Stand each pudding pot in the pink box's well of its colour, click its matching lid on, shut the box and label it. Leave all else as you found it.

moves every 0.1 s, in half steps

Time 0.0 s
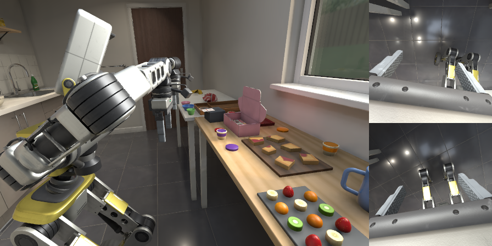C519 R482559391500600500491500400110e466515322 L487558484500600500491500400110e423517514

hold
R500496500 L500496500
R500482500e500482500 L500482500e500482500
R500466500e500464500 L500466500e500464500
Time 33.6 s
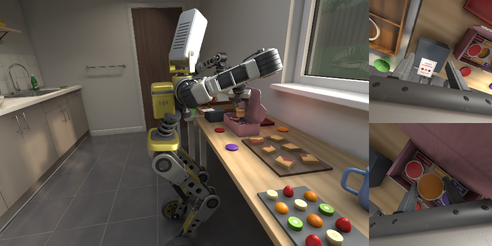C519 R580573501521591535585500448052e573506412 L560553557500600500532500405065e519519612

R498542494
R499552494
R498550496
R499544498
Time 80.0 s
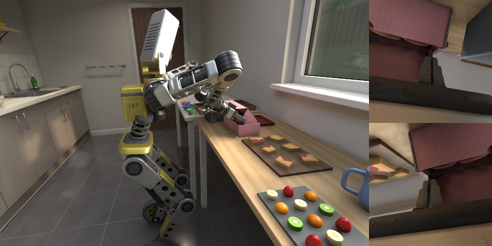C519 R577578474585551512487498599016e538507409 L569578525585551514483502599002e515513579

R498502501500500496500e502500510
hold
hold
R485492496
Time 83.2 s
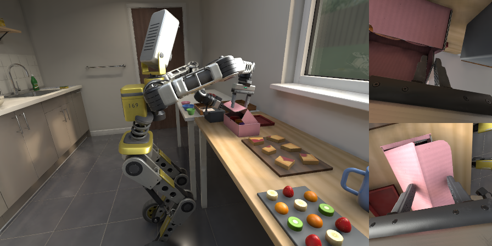C519 R574567492482598497403482485067e542510435 L569579525585550514483501599016e515514579

L496498500
L478488499
L460476504e488480507
L468476533499500503500e464478537
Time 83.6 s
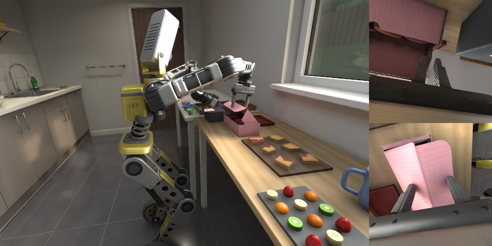C519 R574567492482598497403482486067e542510435 L564575526585550514483502599016e514512580

L490484563495502509484e435484571
L523484573487506521500e411490586
L548478566481508532500e411502577
L559482557474512537500e430506554
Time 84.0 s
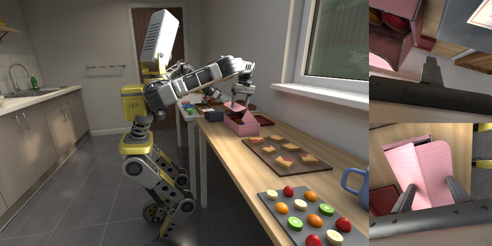C519 R574567492482598497403482486067e542510434 L570571541575566504487510599000e497510597

L564490547471514539500e464514528
L568498527470514541500e506532508
L568510506469516544500e543548488
L563522475467518545500e569546464
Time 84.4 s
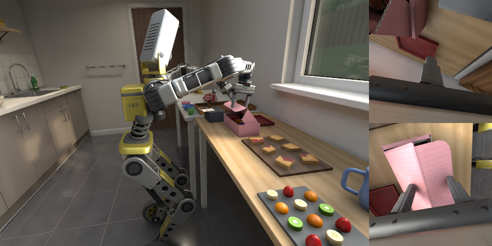C519 R574567492483598497403482486067e542510434 L585572546549584478491530595000e497517599

L556528448467518545500
L547530426469516539500
L537530413473512533500
L528530408477510527500
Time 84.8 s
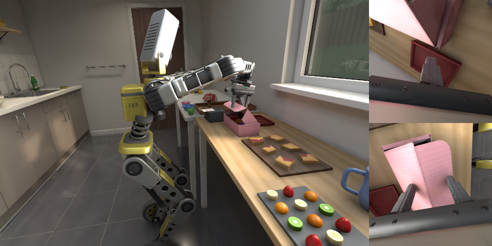C519 R574567492482598497403482486067e542510434 L595578529520587454490548587000e515526583

L525528405478508525500
L520526404481508521500
R500502500500500500495 L516526406483508520500
R497506499501500491500 L510522417486506517500
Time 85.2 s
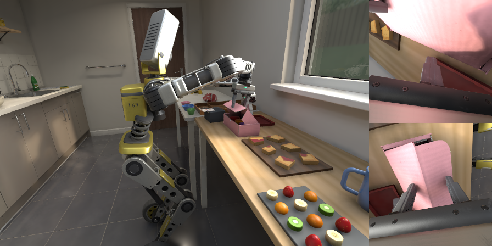C519 R574567492483599497402483486062e542510435 L598585507502581441486559580000e527535561

R496512500503500481494 L504518433490504513500
R497516499504500474500 L492510460494502507500
R500516500504500470493 L481504482
R504512500504500468500 L487500499
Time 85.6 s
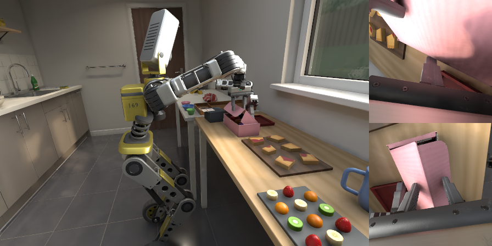C519 R573570492504600500401504485050e541506428 L596586499497578438485561578000e529538553

R504512500504500468490
R507512501504500470493
R507512501503500472496
R509508501504500474500
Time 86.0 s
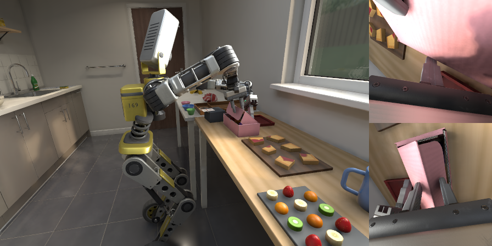C519 R574571492526596504405526486037e539501424 L596586500498578438485561578000e528538554

R509508501504500479500
R506508499502500484500
R502510499501500487500
R500514500502500484500
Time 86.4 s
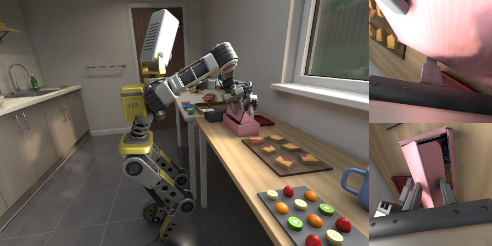C519 R574572492538592506409538486037e537499423 L596586500498578438485561578000e528538554

R499518498502500480500e492486506
R497520499503502477500
R497520499502502475500
R497520499502500480500
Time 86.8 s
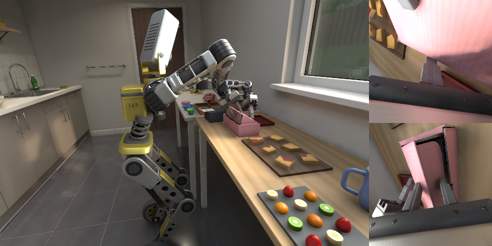C519 R572576492553584508416554488037e536496424 L596586500498578438485561578000e528538554

R497518499502500484500
R499512498
hold
hold
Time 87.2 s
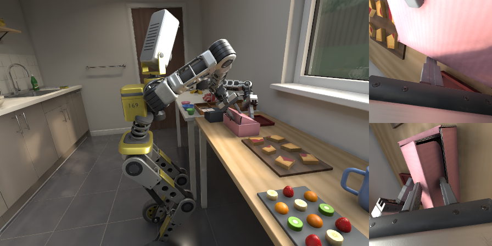C519 R572578492557581509419558488038e536496425 L596586500498578438485561578000e528538554

R492508497497500514520
R483512496495500528500
R483512496492500538500
R488508498495500544500
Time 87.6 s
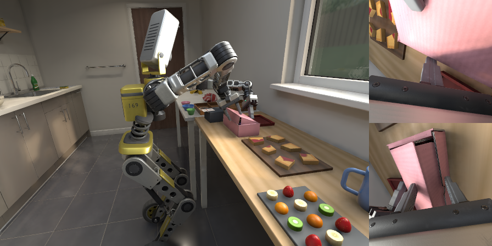C519 R569579492538592505409539486058e537498424 L596586500498578438485561578000e528538554

R488512498495500545500
R490516498494500542500 L501498502
R493518499492500538500 L511486515
R493518499494500533500 L520472526
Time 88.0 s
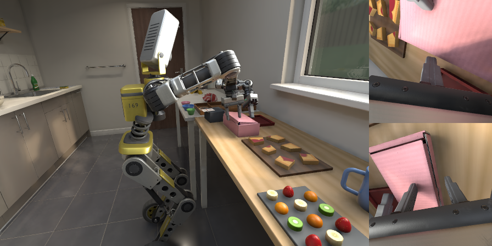C519 R567582491509600501402509486058e540506424 L597584502498578438485561578000e528537554

R496518500497500523500 L515480520
R497520499497500514500
L500500500
R500508500
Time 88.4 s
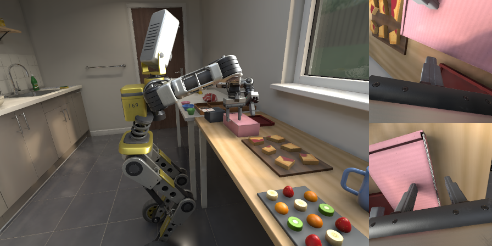C519 R567584491501600500401501486058e542510426 L599582503498578438485561578000e529536551

R500504500499500503500
hold
hold
R499484498 L500486515
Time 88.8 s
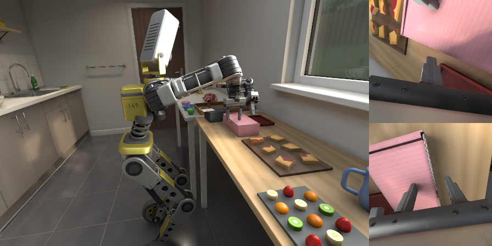C519 R567584491500600500401500486058e542510426 L598582504498578438485561578000e529536551

R499464498 L496472532
R500452500e489472500 L494466537
R501458502e490476502 L496470530
R500476500 L499482518
